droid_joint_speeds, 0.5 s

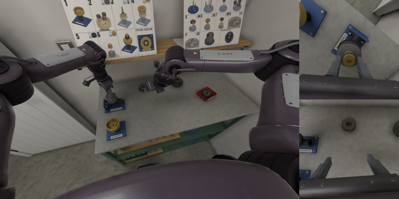R joints 106 44 -103 115 -67 -19 -31, 543 -128 1069, 52 9 -85, 18 -98 0, 88. L joints 103 14 -120 57 -74 25 76, 622 152 1009, 0 0 -100, 84 54 0, 37. Torso joints 792. Base. Head -12 51. Camera 132 -16 1497, 61 -13 -78, -21 -98 0

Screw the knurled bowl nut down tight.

[0.00, 0.00, 0.00, 0.00, 0.00, 0.00, 0.00, 0.20, -0.02, 0.01, 0.04, -0.01, -0.02, -0.03, 0.72, 0.86, 0.000, 0.000, 0.000, 0.000, 0.00, 0.00]
